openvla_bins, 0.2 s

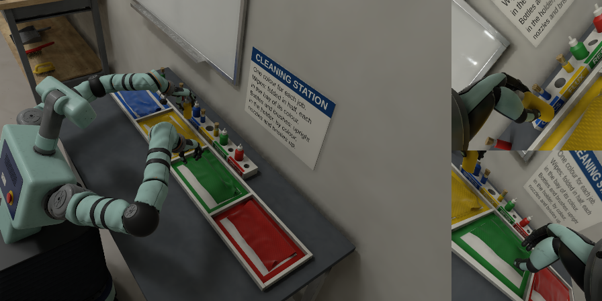R -125 30 1286, -1 70 71, 81 -41 42, 27, tips 13 19 104, 18 59 105, 3 59 105. L -165 -190 1567, 15 64 75, -89 41 -17, 30, tips 13 -16 104, 17 -59 105, 3 -59 105. Base. Camera 1066, 7 -73 -68

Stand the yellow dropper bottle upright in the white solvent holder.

128 128 128 128 128 128 85 128 128 128 128 128 128 128 128 128 149 145 116 127 134 134 49 128 128 128 128 128 128 128 128 128 128 128 128
